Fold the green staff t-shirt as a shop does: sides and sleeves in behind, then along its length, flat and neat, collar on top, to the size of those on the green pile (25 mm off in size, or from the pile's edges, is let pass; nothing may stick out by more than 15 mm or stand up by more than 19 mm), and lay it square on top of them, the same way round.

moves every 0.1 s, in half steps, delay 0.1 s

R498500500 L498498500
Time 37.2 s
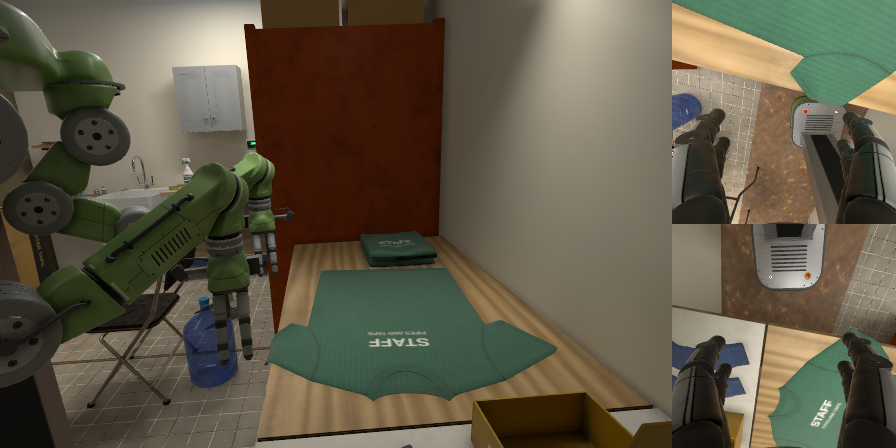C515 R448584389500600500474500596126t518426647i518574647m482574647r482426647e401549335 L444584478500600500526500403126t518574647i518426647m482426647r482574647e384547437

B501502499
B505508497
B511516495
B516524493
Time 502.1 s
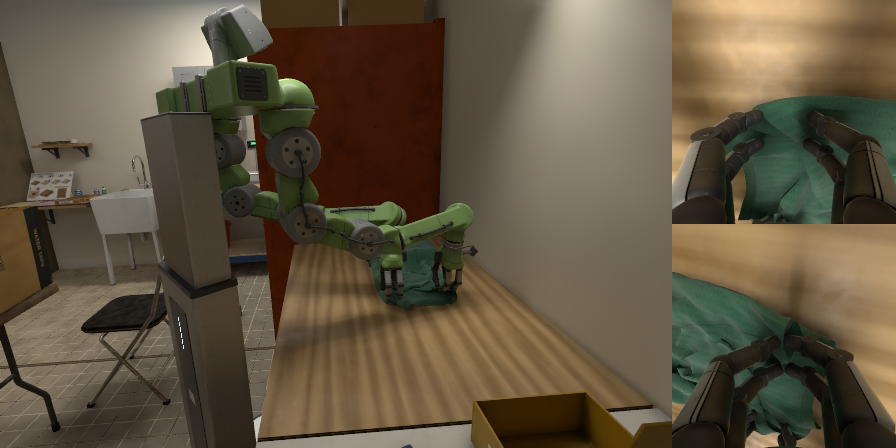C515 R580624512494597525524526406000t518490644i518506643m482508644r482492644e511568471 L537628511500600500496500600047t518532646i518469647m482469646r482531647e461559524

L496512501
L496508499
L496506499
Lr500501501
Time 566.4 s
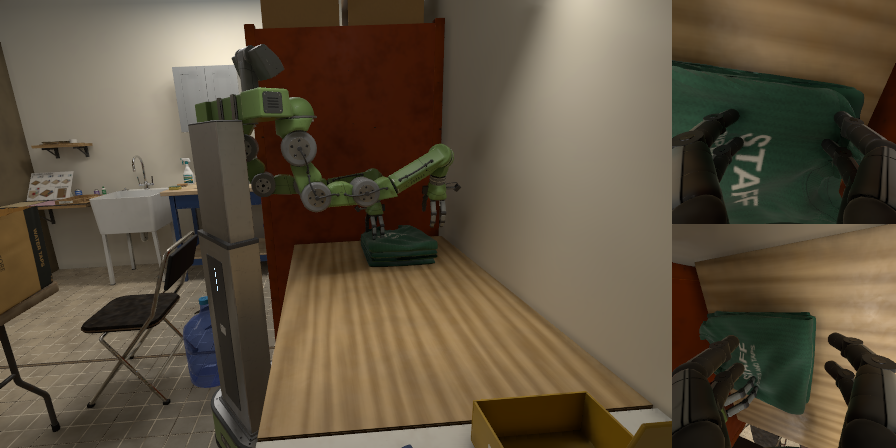C515 R590583586499594533503533406099t518442647i518558647m482557647r482442647e519550553 L538613636500600500484500599110t519566645i518439646m482440646r482556647e461551627

L494502507t499502500i500494500m500494499r500513498
L494502509t500503500i500492499m500491499r500517497
L494502509t500498501m500493499r500516497
L494502507t500498502i500491499m500492499r500519496
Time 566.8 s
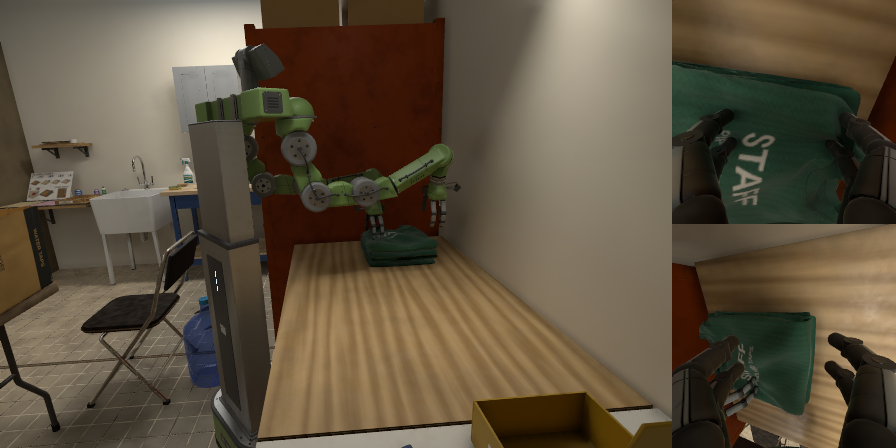C515 R590583586499594533503533406099t518442647i518558647m482557647r482442647e519550553 L537614638500600499484501599118t518569645i518435646m482433646r482561647e460551627

L494502507500500500500t500497502i500491499r500518496
L496500507t500500501i500491499m500495500
L497500505t500502500i500494499m500496500r500497501
L495500505t500505500i500495499m500496500r500494503
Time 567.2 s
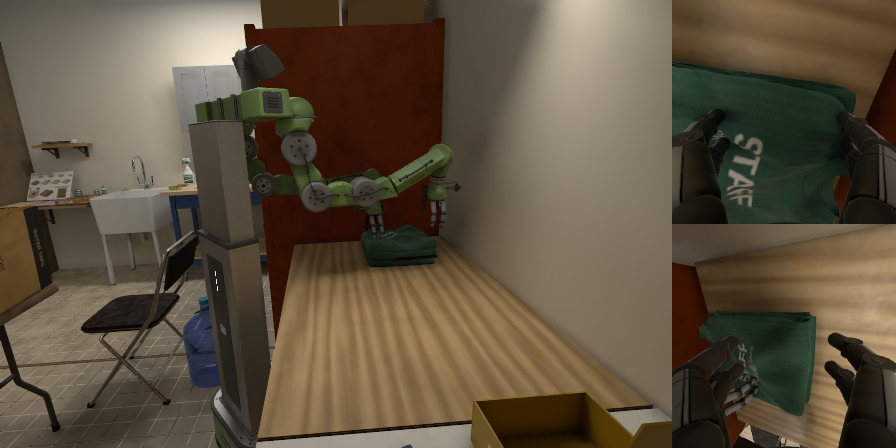C515 R590583586499594533503533406099t518442647i518558647m482557647r482442647e519550553 L537614639500600499484501599126t518568647i518425645m482425645r482578644e460551628

L495500505t500506500
L497500505t500506500i500497500m500497500r500498502
L497500505t500503500i500499501m500499501
Lt501500500i500501501m500501501
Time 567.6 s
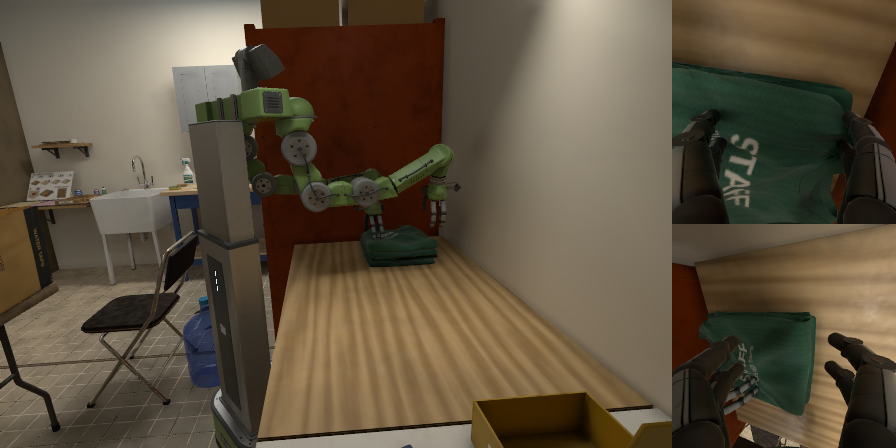C515 R590583586499594533503533406099t518442647i518558647m482557647r482442647e519550553 L537614640500600499484501599126t518574646i518421645m482422645r482573647e460552628

Lt500499500i500503502m500502502
Lt500499500i500504502m500503502
L496500501500500500500i500504502m500504502
Li500505502m500505501
L498500502i500505502
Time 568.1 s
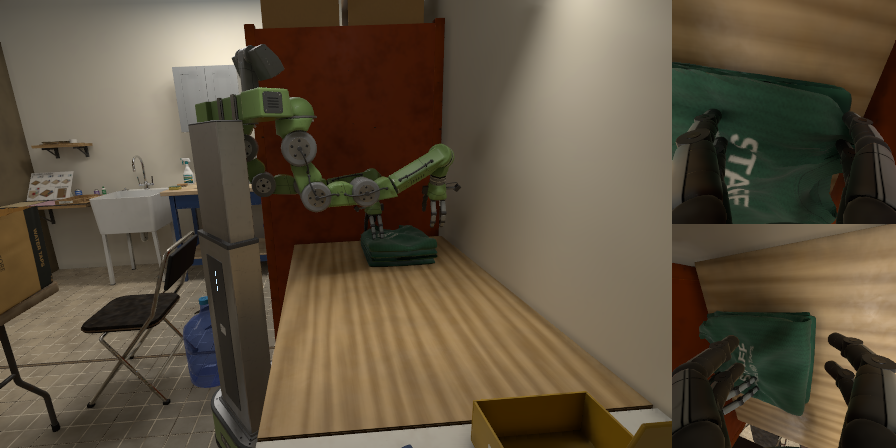C515 R590583586499594533503533406099t518442647i518558647m482557647r482442647e519550553 L537614640500600499484501599126t518573646i518423646m482424647r482573647e460552629

Li500506502m500504500
hold
Li500506501m500503500
hold
Li500505501m500502501
hold
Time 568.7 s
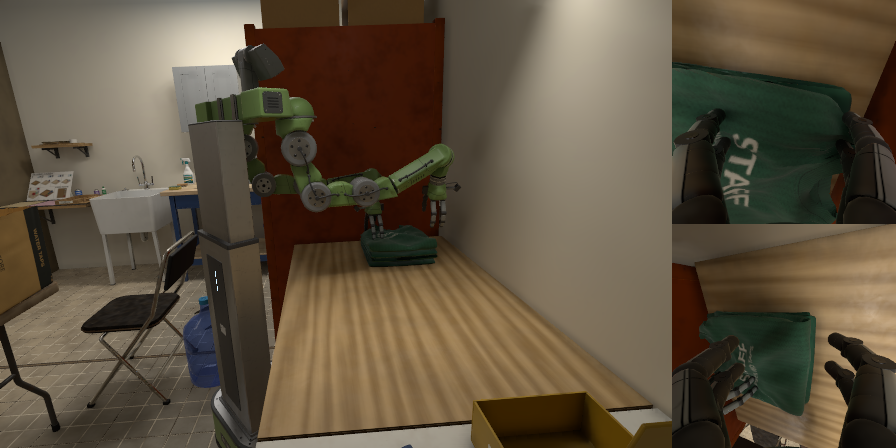C515 R590583586499594533503533406099t518442647i518558647m482557647r482442647e519550553 L537614640500600499484501599126t518573647i518427646m482427646r482573647e460551629

L496496501
L496490501r500501500
L496482499m500501501
L498474500t500501500i500501501m500500501
L498464500i500498500m500498500
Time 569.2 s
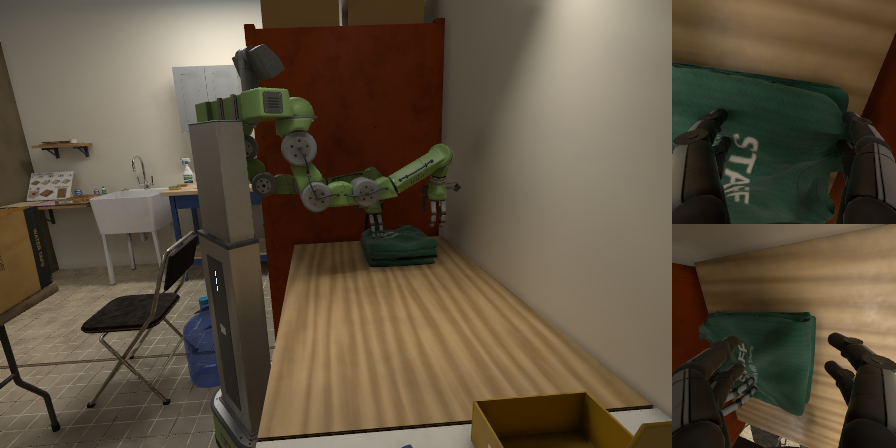C515 R590583586499594533503533406099t518442647i518558647m482557647r482442647e519550553 L537612640500600499484501599126t518573647i518430647m482428647r482574647e460550629

L498458500502502498500i500497499
L497456497i500497499
L497458497500504500500
L499458496498506500500
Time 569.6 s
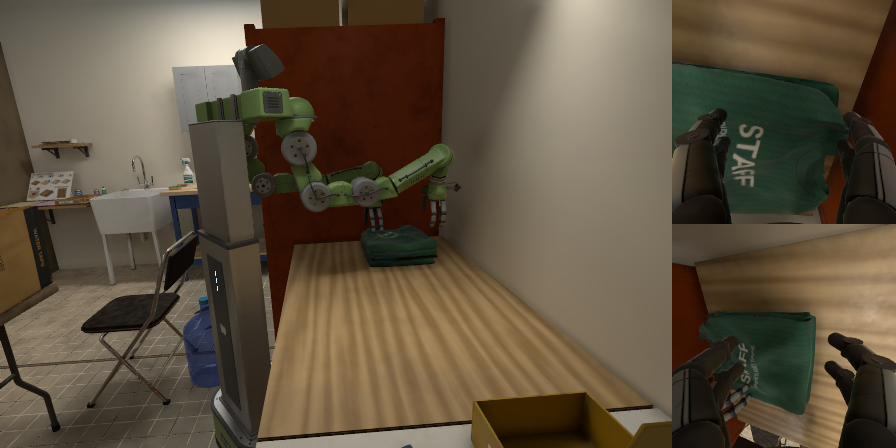C515 R590583586499594533503533406099t518442647i518558647m482557647r482442647e519550553 L537603640501600500485500599126t518574646i518427647m482427647r482574647e460547628

L497460493496506501500
L498460489496506501500
L499460485498506500500
L498462481498506500500
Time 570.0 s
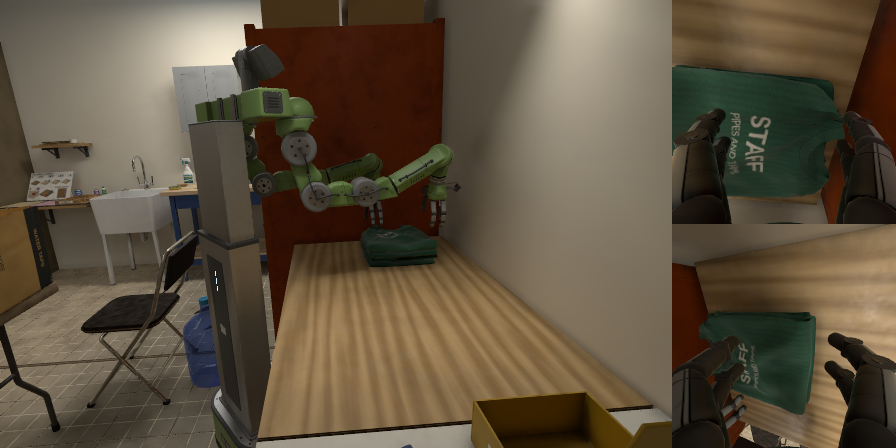C515 R590583586499594533503533406099t518442647i518558647m482557647r482442647e519550553 L537595638500600498490502599126t518574646i518426647m482427647r482574647e461542628

L498462481498506500500
L498464479496506499500
L499468477498506500500
L498474479498504502500
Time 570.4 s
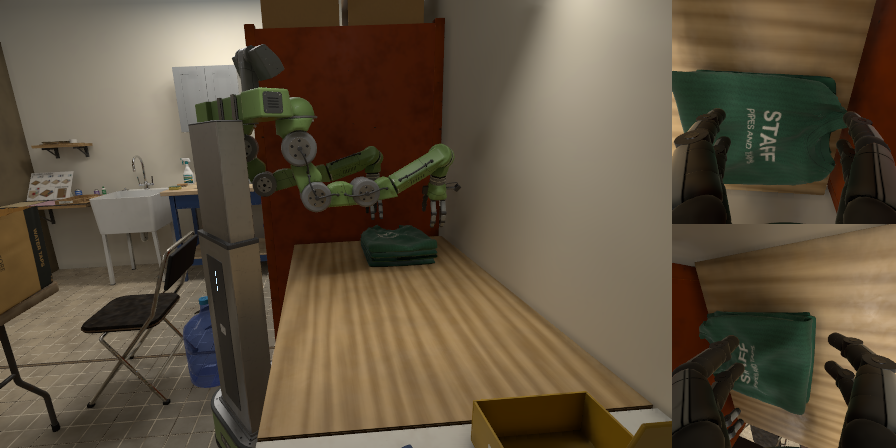C515 R590583586499594533503533406099t518442647i518558647m482557647r482442647e519550553 L537588634501600496494504600126t518574646i518426647m482427647r482574647e461538626

L498480483498504502500
L499484487
L498490491
hold
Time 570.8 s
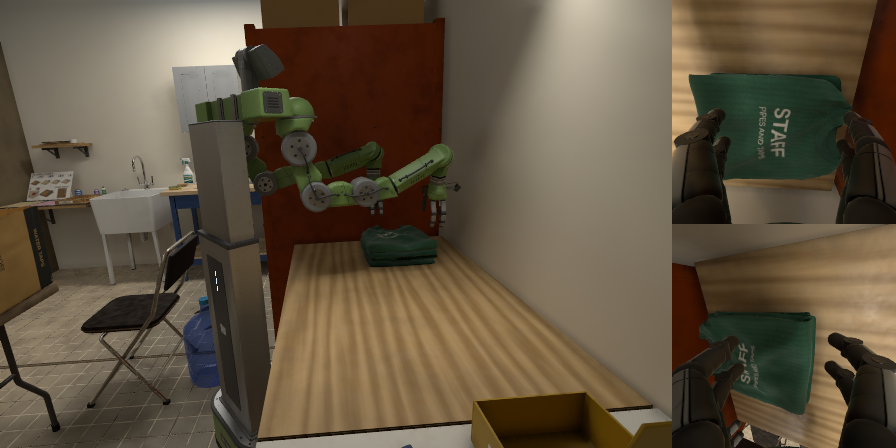C515 R590584586499594533503533406099t518442647i518558647m482557647r482442647e519550553 L538584631500600495496505600126t518574646i518426647m482427647r482574647e462535625

hold
hold
L497498497
L498498491498500500500
L498498483
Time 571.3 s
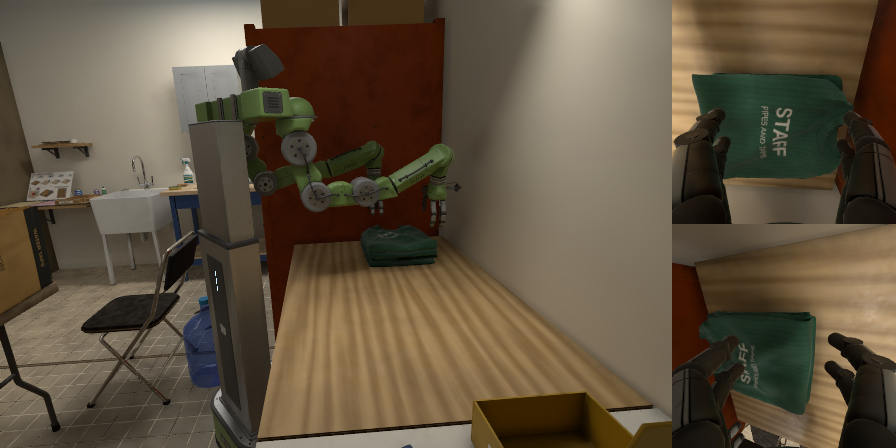C515 R590583586499594533503533406099t518442647i518558647m482557647r482442647e519550553 L538584629500600494496506600126t518574646i518426647m482427647r482574647e462535625

L497498477498500500500
L498500471496500499500
L498500469
L499500467496500499500
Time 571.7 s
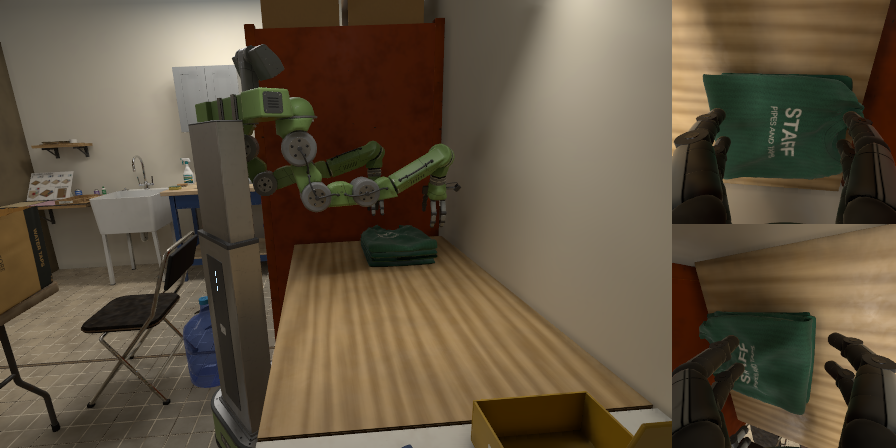C515 R590583586499594533503533406099t518442647i518558647m482557647r482442647e519550553 L538584624500600493496507600126t518574646i518426647m482427647r482574647e461535623

L497498467496500499500
L497498467496500499500
L499498467496500499500
L498498471496500499500
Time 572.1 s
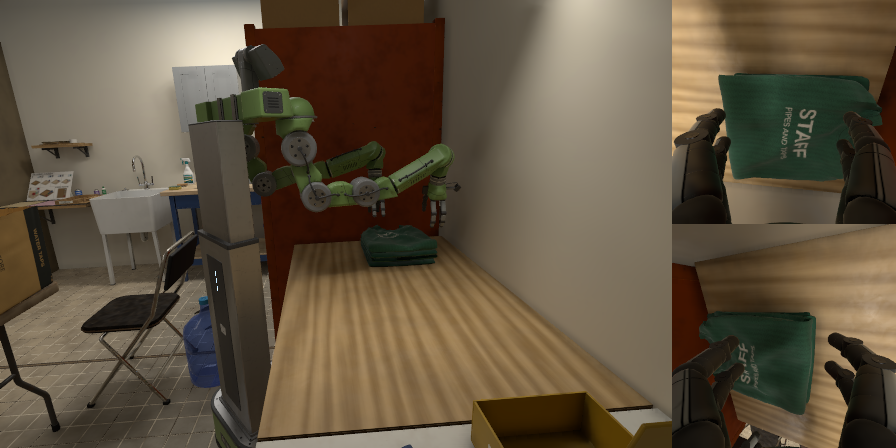C515 R590583586499594533503533406099t518442647i518558647m482557647r482442647e519550553 L538584617501600490496510599126t518574646i518426647m482427647r482574647e461535621

L497498475496500499500
L498498481
L499498487498500500500
L497498493
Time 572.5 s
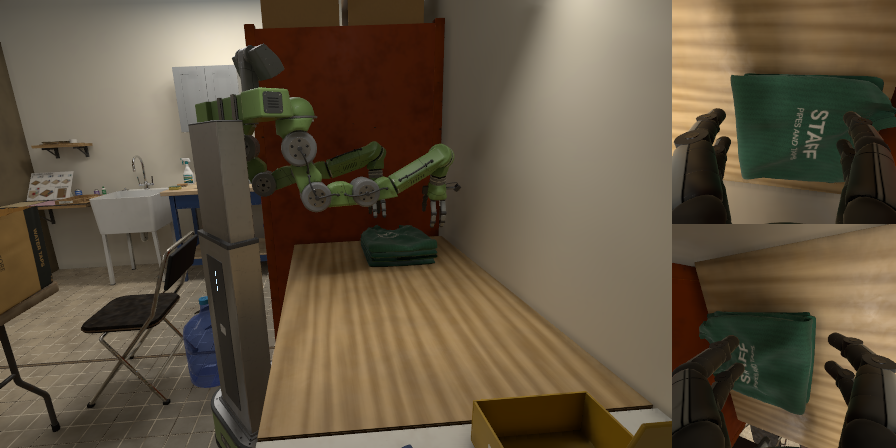C515 R590583586499594533503533406099t518442647i518558647m482557647r482442647e519550553 L538584613501599488496512599126t518574646i518426647m482427647r482574647e461535619

hold
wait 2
R494498501t500499500i500501500m500501500r500499500
R489498502t500498500i500502500m500502500r500498500
R481498504t500497500i500504500m500504500r500496500
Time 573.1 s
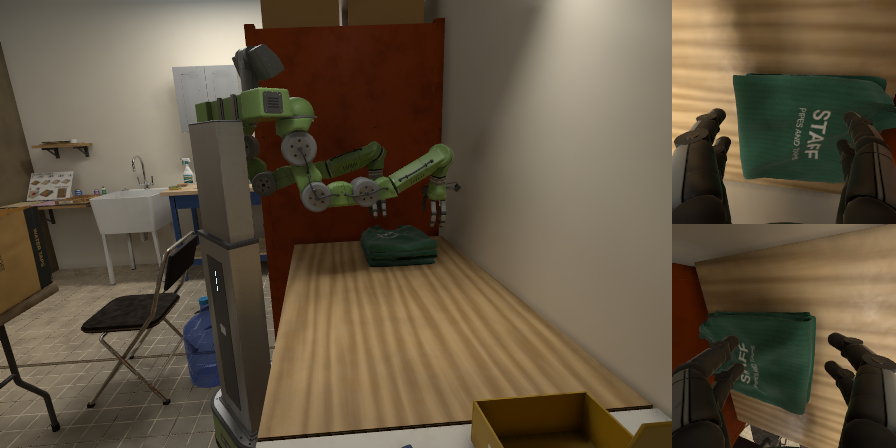C515 R590584586499594533503533406100t518442647i518558647m482558647r482442647e518551553 L538584612501599488496512599126t518574646i518426647m482427647r482574647e461535619

R472496504t500498500i500502500m500503500r500498500
R468496505t500495500i500505500m500505500r500495500
R466498507t500498500i500502500m500502500r500498500
R466500507t500494500i500507500m500506500r500493500
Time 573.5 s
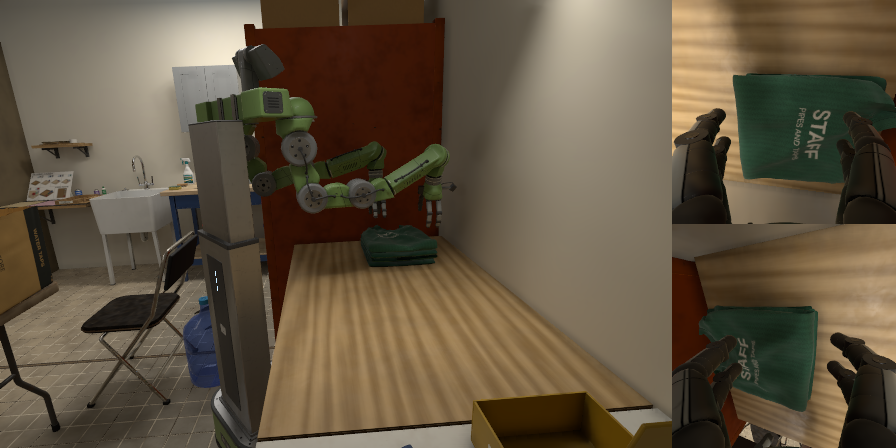C515 R585583587499594533503533406108t518437647i518562647m482562647r482438647e514553553 L538584612501599488496512599126t518574646i518426647m482427647r482574647e461535619

R466498507t500499500i500502500m500502500r500498500
R466498507t500494500i500507500m500507500r500493500
R466498507t500499500i500501500m500501500r500499500
R468498505t500493500i500506500m500506500r500494500
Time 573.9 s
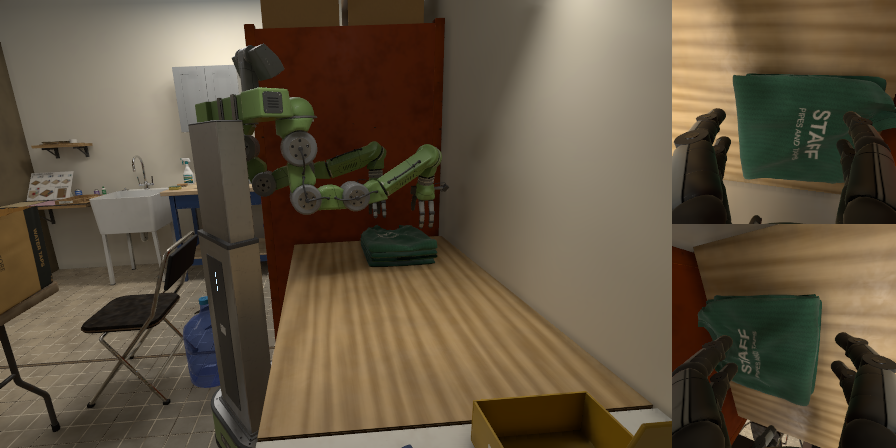C515 R578583589499594533503533406119t518433647i518568647m482568647r482432647e508554553 L538584612501599488496512599126t518574646i518426647m482427647r482574647e461535619

R472498506t500498500i500501500m500501500r500499500
R478498506t500495500i500505500m500506500r500495500
R485498503r500497500
R492498500
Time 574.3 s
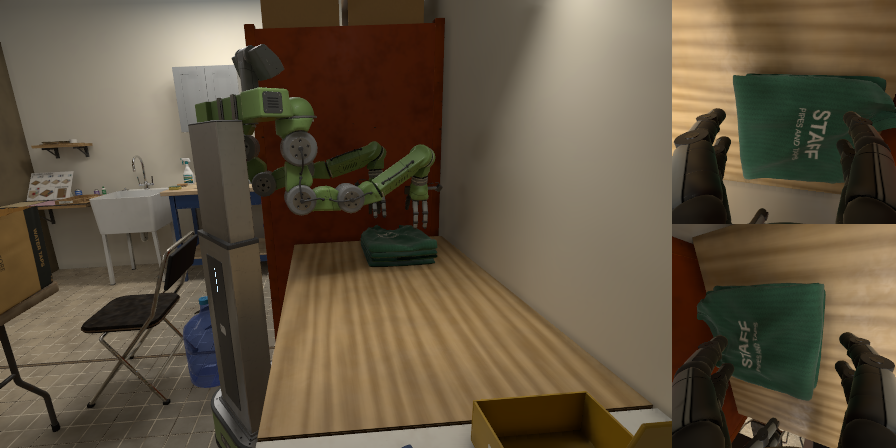C515 R574583590499594533503533406126t518428647i518572647m482573647r482428647e505555553 L538584612501599488496512599126t518574646i518426647m482427647r482574647e461535619

Ri500501500
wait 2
Rm500499500 Lt500499500
Rt500502500i500498500m500497500r500502500 L496500499t500498500i500502500m500502499r500498500
R498500500t500504501i500494502m500494502r500506502 L497500497t500496501i500506502m500505501r500494502
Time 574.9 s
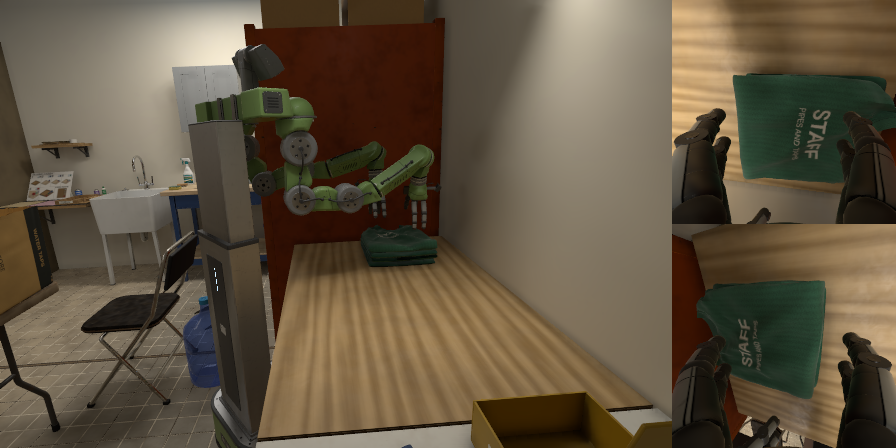C515 R573583590499594533503533406126t518427647i518573647m482572647r482427647e505555553 L538584612501599488496512599126t518573647i518427647m482428647r482573647e461535619

R500502500t500501500i500498500m500499500r500502500 L495502495t500498500i500502500m500501500r500498500
R502504498t500502500i500497501m500497501r500504501 L495502493t500497501i500504501m500503501r500496501
R502504498t500509502i500487503m500486503r500514503 L496504491t500491502i500513503m500512503r500488503
R502506498498500500500t500503499i500498499m500498499r500502499 L496504489t500496499i500503499m500503499r500498499
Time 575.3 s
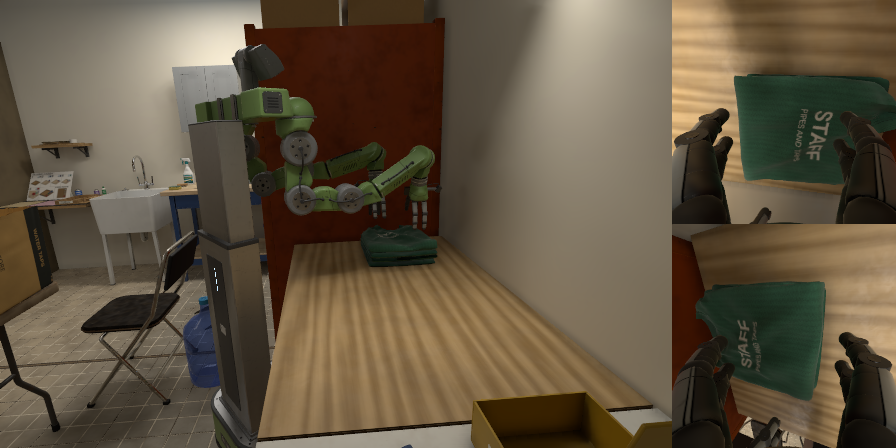C515 R574584590499594533503533406121t518431648i518568648m482568648r482433648e505556553 L538585611501599488496512599120t518569648i518433648m482432648r482568648e461535619

R502508498t500505499i500497498m500497498r500503498 L494506489t500495499i500501499m500503499r500496499
R504510499498500500500t500503498i500497497m500498497 L495508487t500500499i500498498r500502498
R506510499498500500500i500497499m500498499r500503499 L493510484t500496500i500504499m500503499r500497499
R506510499498500500500t500508500i500493500m500493500r500508500 L494512482t500491500i500509499m500509499r500492499
